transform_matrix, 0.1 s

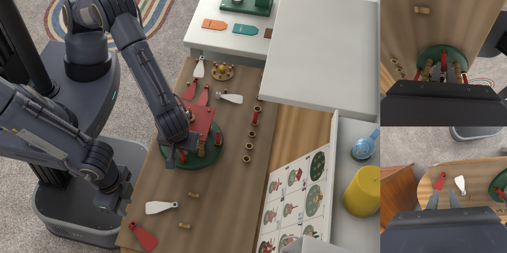R 371 -336 156, 14 0 -99, 0 100 0, 26. L 460 -97 99, 1 27 -96, -100 1 0, 13. Base. Camera 672 -711 1106, -17 56 -81, 97 25 -3
right matrix: -0.991 0.004 0.136 0.371 0.005 1.000 0.002 -0.336 -0.136 0.002 -0.991 0.156; gripper: 0.026
left matrix: -0.008 -1.000 0.005 0.460 -0.964 0.009 0.266 -0.097 -0.266 -0.003 -0.964 0.099; gripper: 0.013
base: 0.000 0.000 0.000

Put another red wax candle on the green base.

right matrix: -0.991 0.004 0.136 0.372 0.005 1.000 0.001 -0.335 -0.136 0.002 -0.991 0.156
left matrix: -0.009 -1.000 0.005 0.460 -0.964 0.010 0.265 -0.097 -0.265 -0.003 -0.964 0.094; gripper: 0.007
